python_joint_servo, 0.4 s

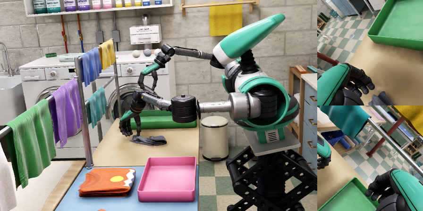R joints 143 78 -114 111 89 -66 24, 527 -319 209, 8 2 -100, 98 18 8, 31, tips 15 24 124, 21 70 125, 4 70 126, -13 70 122, -28 72 110. L joints 100 4 -92 65 76 -59 28, 600 -123 37, -8 5 -100, -79 60 9, 36, tips 15 -21 124, 21 -73 126, 4 -72 126, -13 -73 122, -28 -75 109. Torso joints 201. Base. Camera 369 1550 675, 6 -96 -29, -100 -4 -8
right.servo_j([2.502, 1.369, -1.982, 1.933, 1.554, -1.149, 0.410])
right.gripper.move(0.031)
right.move_thumb(0.015, 0.024, 0.124)
right.move_index(0.021, 0.070, 0.125)
right.move_middle(0.004, 0.070, 0.126)
right.move_ring(-0.013, 0.070, 0.122)
right.move_little(-0.028, 0.072, 0.110)
left.servo_j([1.740, 0.075, -1.604, 1.135, 1.334, -1.032, 0.485])
left.gripper.move(0.036)
left.move_thumb(0.015, -0.021, 0.124)
left.move_index(0.021, -0.073, 0.126)
left.move_middle(0.004, -0.072, 0.126)
left.move_ring(-0.013, -0.073, 0.122)
left.move_little(-0.028, -0.075, 0.109)
torso.move(0.201)
base.move(0.000, 0.000, 0.000)

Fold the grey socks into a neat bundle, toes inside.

right.move_index(0.021, 0.070, 0.126)
right.move_middle(0.004, 0.070, 0.125)
right.move_little(-0.028, 0.071, 0.109)
left.servo_j([1.721, 0.093, -1.616, 1.162, 1.312, -1.015, 0.502])
left.gripper.move(0.037)
left.move_index(0.021, -0.073, 0.125)
